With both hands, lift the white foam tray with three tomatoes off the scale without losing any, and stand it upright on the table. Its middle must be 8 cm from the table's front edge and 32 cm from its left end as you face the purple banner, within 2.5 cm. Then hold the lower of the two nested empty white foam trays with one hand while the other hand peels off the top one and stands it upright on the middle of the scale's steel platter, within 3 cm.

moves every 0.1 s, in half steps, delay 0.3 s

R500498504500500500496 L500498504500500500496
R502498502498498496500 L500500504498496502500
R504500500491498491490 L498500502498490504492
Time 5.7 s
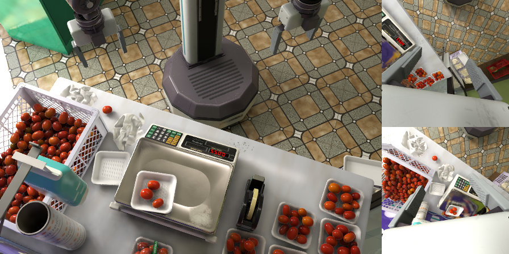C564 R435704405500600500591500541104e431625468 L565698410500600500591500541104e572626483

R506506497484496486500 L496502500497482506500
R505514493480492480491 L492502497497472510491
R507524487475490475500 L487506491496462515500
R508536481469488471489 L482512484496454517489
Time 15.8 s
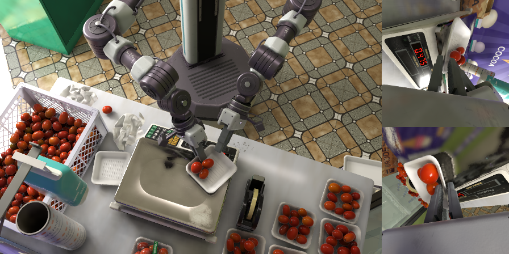C564 R504759347534583456444556562012e435697419 L514756350460559430454421459013e579705452

hold
R502500502500500500487 L500498504498500500493
hold
hold
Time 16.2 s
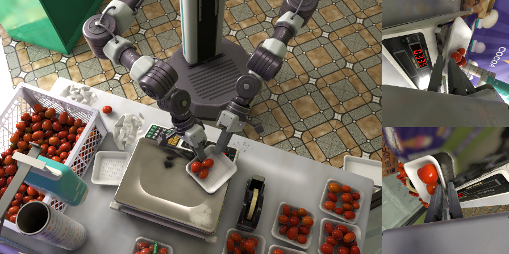C564 R504759347534583456445556562012e435697419 L514757349460559430454421459013e577706452

hold
L502496504
L502496504500498500497
hold
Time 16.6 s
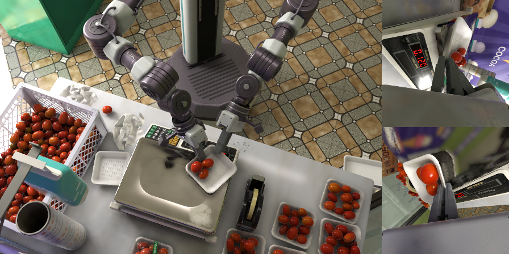C564 R505760347534583456444556562003e435697419 L514757349460559430454421460006e577706452

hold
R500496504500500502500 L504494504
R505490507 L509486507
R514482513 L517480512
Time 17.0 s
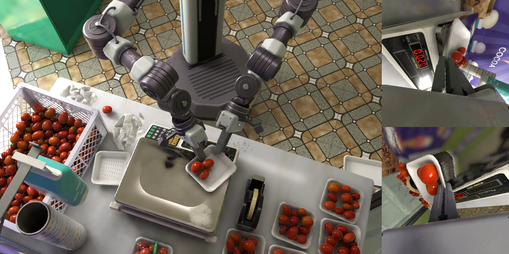C564 R505760346534583455445556562002e435697419 L514757349461560430454421459005e576706452

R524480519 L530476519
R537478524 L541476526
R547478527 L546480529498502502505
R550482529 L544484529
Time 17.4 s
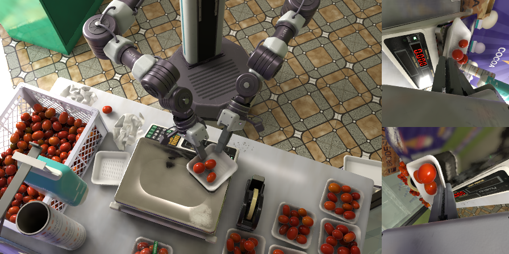C564 R506758347534583455445556561003e436696419 L515756350461560430454421458005e579705452

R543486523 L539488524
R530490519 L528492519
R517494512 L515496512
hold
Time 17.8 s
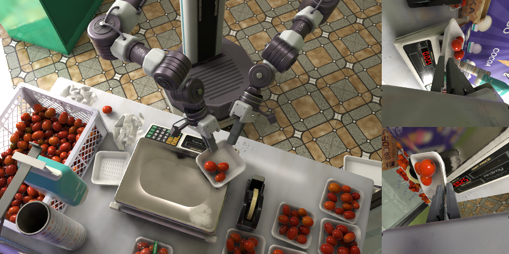C564 R514754352533583455444556562007e440695417 L524751355460559429455421460007e593704454

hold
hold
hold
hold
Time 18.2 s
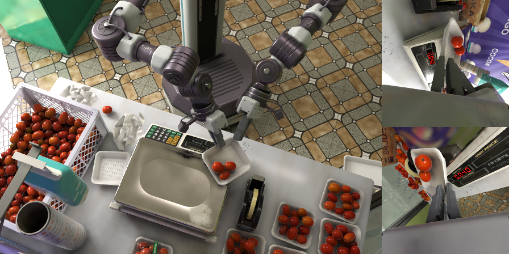C564 R519753355534583455444556562008e442695416 L528751357460559430455421460007e598704455

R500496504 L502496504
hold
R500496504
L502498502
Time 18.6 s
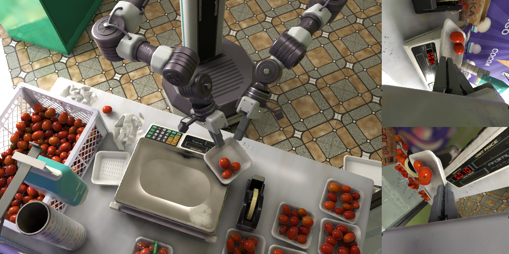C564 R519753354534583456444556562002e442695416 L528751357460559430455421459002e598704455

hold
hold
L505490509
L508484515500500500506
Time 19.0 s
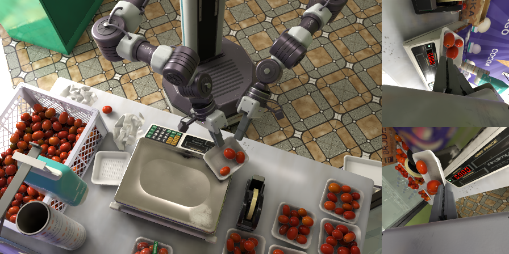C564 R519753355534583456444556562001e442694416 L529751357460559430455421459002e598704455

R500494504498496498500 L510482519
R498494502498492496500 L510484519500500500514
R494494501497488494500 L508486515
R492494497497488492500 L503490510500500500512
